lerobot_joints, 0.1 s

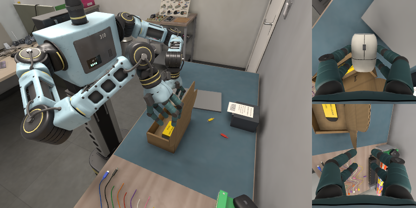R joints 73 31 -56 102 60 -104 51, 542 -115 1071, 38 4 -93, 92 10 38, 30, tips 19 -23 131, 19 23 131, -19 24 131, -19 -23 131. L joints 59 47 -70 117 70 -96 -56, 407 156 902, 0 0 -100, 52 86 0, 46, tips 19 32 131, 19 -31 131, -19 -32 131, -19 32 131. Torso joints 712. Base. Camera 727 -430 1467, -44 60 -67, 83 55 -6
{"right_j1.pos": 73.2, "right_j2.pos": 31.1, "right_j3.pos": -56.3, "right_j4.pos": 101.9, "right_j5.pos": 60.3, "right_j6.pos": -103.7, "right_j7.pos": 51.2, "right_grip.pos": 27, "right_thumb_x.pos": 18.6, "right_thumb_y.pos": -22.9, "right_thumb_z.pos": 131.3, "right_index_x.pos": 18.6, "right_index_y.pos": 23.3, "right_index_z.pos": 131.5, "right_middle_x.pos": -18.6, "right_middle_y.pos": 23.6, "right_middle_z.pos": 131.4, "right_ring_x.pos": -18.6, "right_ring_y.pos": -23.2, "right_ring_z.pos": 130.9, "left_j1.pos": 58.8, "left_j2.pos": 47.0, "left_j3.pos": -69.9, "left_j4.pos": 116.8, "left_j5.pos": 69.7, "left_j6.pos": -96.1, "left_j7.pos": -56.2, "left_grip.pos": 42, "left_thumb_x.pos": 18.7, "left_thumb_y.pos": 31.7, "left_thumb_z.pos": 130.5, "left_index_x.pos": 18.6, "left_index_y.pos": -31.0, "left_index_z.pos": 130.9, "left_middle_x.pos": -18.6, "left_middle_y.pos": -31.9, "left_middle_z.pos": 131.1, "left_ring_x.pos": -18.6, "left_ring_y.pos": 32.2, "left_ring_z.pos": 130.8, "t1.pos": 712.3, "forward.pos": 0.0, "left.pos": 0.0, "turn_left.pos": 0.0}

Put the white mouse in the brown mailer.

{"right_j1.pos": 73.2, "right_j2.pos": 31.1, "right_j3.pos": -56.3, "right_j4.pos": 101.9, "right_j5.pos": 60.3, "right_j6.pos": -103.7, "right_j7.pos": 51.2, "right_grip.pos": 27, "right_thumb_x.pos": 18.6, "right_thumb_y.pos": -22.9, "right_thumb_z.pos": 131.6, "right_index_x.pos": 18.6, "right_index_y.pos": 23.0, "right_index_z.pos": 131.4, "right_middle_x.pos": -18.6, "right_middle_y.pos": 23.2, "right_middle_z.pos": 131.3, "right_ring_x.pos": -18.6, "right_ring_y.pos": -23.5, "right_ring_z.pos": 131.0, "left_j1.pos": 59.9, "left_j2.pos": 37.2, "left_j3.pos": -70.0, "left_j4.pos": 110.3, "left_j5.pos": 67.9, "left_j6.pos": -98.7, "left_j7.pos": -41.5, "left_grip.pos": 28, "left_thumb_x.pos": 18.7, "left_thumb_y.pos": 23.9, "left_thumb_z.pos": 128.9, "left_index_x.pos": 18.6, "left_index_y.pos": -17.4, "left_index_z.pos": 128.3, "left_middle_x.pos": -18.6, "left_middle_y.pos": -17.6, "left_middle_z.pos": 128.3, "left_ring_x.pos": -18.6, "left_ring_y.pos": 18.1, "left_ring_z.pos": 128.1, "t1.pos": 712.3, "forward.pos": -0.2, "left.pos": -0.2, "turn_left.pos": 0.0}
